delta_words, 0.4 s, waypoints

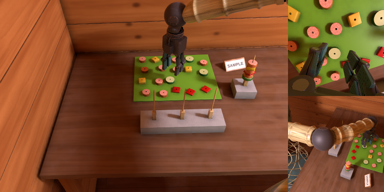R 97 642 787, -1 100 1, 77 1 -64, 49. Base. Camera 725, -3 72 69, 100 4 0

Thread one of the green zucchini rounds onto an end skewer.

R down 53 away 1 tipaway 0 B500500500
